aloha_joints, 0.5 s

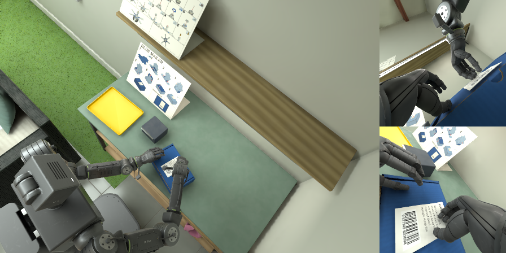R joints 44 24 -59 78 45 -57 11, 561 -72 96, -12 -2 -99, 83 55 -11, 21, tips 13 23 104, 18 56 105, 3 57 106, -10 56 102, -23 57 92. L joints -3 3 -26 82 37 19 -35, 521 31 100, 81 -21 -55, -53 14 -83, 25, tips 13 -25 103, 18 -62 105, 4 -63 105, -10 -63 102, -23 -64 92. Torso joints 852. Base. Camera 213 -323 1505, 36 25 -90, 76 -64 12
[-0.055, 0.054, -0.448, 1.437, 0.647, 0.324, -0.610, 0.31, 0.013, -0.025, 0.103, 0.018, -0.062, 0.105, 0.004, -0.063, 0.105, -0.010, -0.063, 0.102, -0.023, -0.064, 0.092, 0.762, 0.419, -1.031, 1.353, 0.787, -0.995, 0.198, 0.26, 0.013, 0.023, 0.104, 0.018, 0.056, 0.105, 0.003, 0.057, 0.106, -0.010, 0.056, 0.102, -0.023, 0.057, 0.092, 0.852, 0.000, 0.000, 0.000]

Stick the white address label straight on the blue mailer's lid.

[-0.039, 0.060, -0.461, 1.402, 0.646, 0.346, -0.596, 0.67, 0.011, 0.005, 0.104, 0.018, -0.062, 0.105, 0.004, -0.063, 0.106, -0.010, -0.062, 0.102, -0.023, -0.065, 0.092, 0.680, 0.488, -1.061, 1.564, 0.697, -1.042, 0.346, 0.29, 0.013, 0.023, 0.105, 0.018, 0.056, 0.105, 0.003, 0.063, 0.108, -0.010, 0.056, 0.103, -0.023, 0.057, 0.092, 0.851, 0.000, 0.000, 0.000]
